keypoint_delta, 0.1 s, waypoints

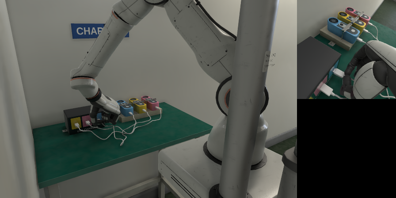R -226 421 895, -29 94 18, 76 12 64, 0, tips 24 58 154, 26 77 156, 10 62 99, -14 58 88, -30 57 79. Base. Camera 460, 0 31 95, 100 1 0

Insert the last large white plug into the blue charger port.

R492497508496499496502500502t501502499i500496498m500500500r500500499l500500499 B500500500
